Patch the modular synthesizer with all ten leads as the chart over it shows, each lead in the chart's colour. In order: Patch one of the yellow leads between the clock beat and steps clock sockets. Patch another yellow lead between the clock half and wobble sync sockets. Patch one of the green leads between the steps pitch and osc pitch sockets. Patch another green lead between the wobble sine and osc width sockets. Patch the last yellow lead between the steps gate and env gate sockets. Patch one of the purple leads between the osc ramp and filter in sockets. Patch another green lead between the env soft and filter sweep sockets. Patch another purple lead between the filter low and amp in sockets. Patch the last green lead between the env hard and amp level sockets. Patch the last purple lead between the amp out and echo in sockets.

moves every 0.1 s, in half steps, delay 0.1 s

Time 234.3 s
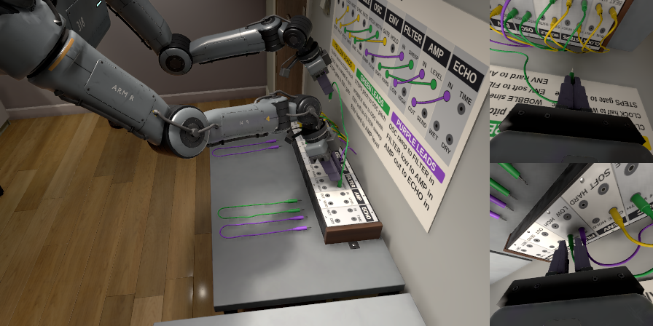C538 R556660433544588480542500591016e465590390 L560631500548587505490499600005e445597503

R476450511
R477446508497498499500 L501500497
R485452495493492497500 L501500487500496500500
R494462475487482494500 L502500473500492500500
R496472446473464491500 L507500451500484500500
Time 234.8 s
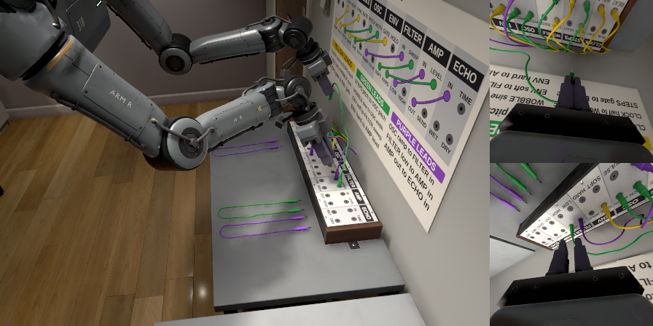C538 R550647434547586480537502593016e465592382 L560631498548587506488500599005e445597503

R496482422461448491500 L507500429500476500500
R491490404452432495500 L507500408500470500500
R486496395445422499500 L508500398500468500500
R478500398442418506500 L509500392498466501500
R474500407442416513500e472472371 L505500397498466501500
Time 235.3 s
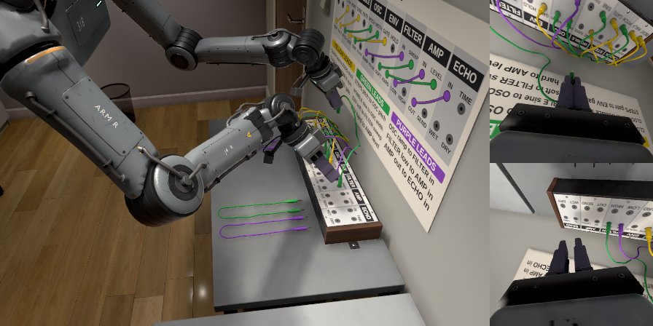C538 R547643410564574479480542589016e466591350 L562631475545587518463499593005e453593501

R471500417442416513500e468464383 L492498410500472500500
R469498425442416513500e472458397 L478500424501478502500
R464502435441414512500e481446408 L454504446501484502500
R467500440442416509500e495434418 L439508468500492500500
R463500457440416507500e506428435 L437520483
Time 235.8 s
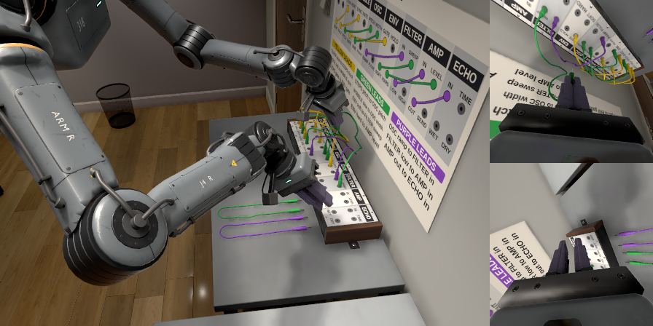C538 R537642387568573493427568503016e460575314 L553632453539588528443499582005e460589493

R464500473441416504500 L445536492
R462500489440416503500 L462554496
R461502501441416500500 L480570498
R459506514441416497500 L493574500500498500500
R462510522441418493500 L497570499
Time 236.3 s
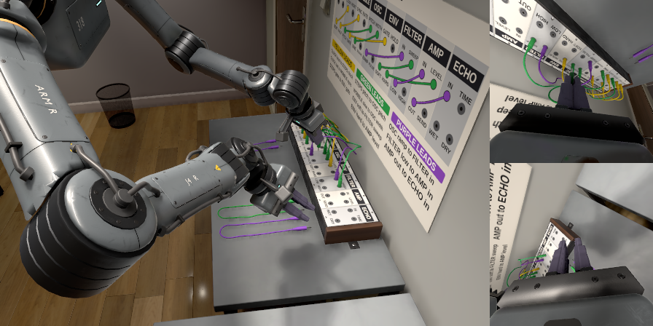C538 R527643384568573505455547424016e463561306 L544645452539588528443499582005e454593495

R469522529443426489500 L500556500
R474534533448434486500 L501540502
R483536532460448483500 L501520502
R489534528473466479500 L500508500
R495524522485482481500e520530542
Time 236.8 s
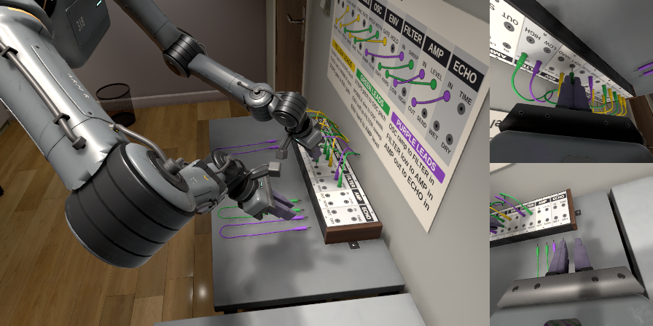C538 R520650392571569514514506401016e472559312 L544657452539588528442499582005e453594492

R498512515496492486500e503530527 L500500500
R499506506499498491500e496522512
R499502503
hold
hold
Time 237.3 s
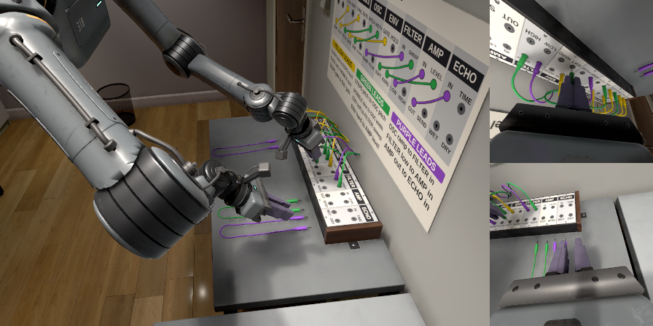C538 R519653395577562515520500402016e474565319 L544657452539588528442499582005e453594491

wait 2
L500502500
L500506500
L499508498
L499510498
L500510500
